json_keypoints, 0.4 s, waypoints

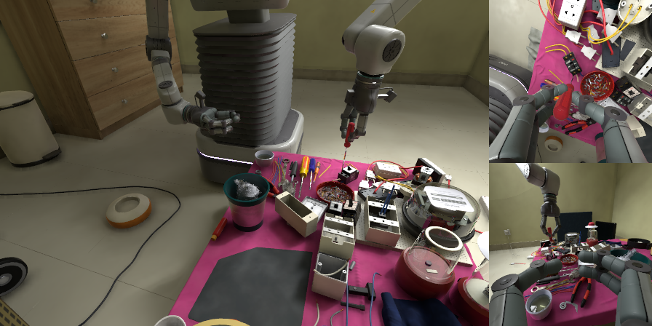R 439 89 446, 17 98 0, 98 -17 0, 21, tips 0 -20 129, 12 18 130, -12 19 130. L 395 417 423, -9 -8 -99, 93 34 -11, 3, tips 0 8 143, 12 -12 145, -12 -11 146. Camera 1080 348 750, -79 -29 -55, -32 95 -4
{"right": {"points": [418.3, -29.2, 445.9, 418.8, 92.5, 445.6, 459.4, 85.4, 445.6], "thumb": [0.0, -19.8, 129.5], "index": [11.5, 18.5, 130.3], "middle": [-11.5, 18.6, 130.4]}, "left": {"points": [405.6, 425.7, 542.0, 405.6, 420.6, 421.6, 384.1, 412.8, 424.1], "thumb": [0.0, 8.3, 143.2], "index": [11.5, -12.3, 145.4], "middle": [-11.5, -11.3, 146.0]}}

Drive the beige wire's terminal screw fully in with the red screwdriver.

{"right": {"points": [418.2, -29.4, 445.9, 418.4, 92.4, 445.5, 459.5, 85.2, 445.5], "thumb": [0.0, -19.7, 129.5], "index": [11.5, 18.4, 130.0], "middle": [-11.5, 18.7, 130.4]}, "left": {"points": [405.1, 426.4, 544.8, 403.6, 420.7, 424.5, 385.0, 413.9, 426.8], "thumb": [0.0, -15.7, 129.0], "index": [11.5, 8.1, 136.2], "middle": [-11.5, 11.0, 135.1]}}
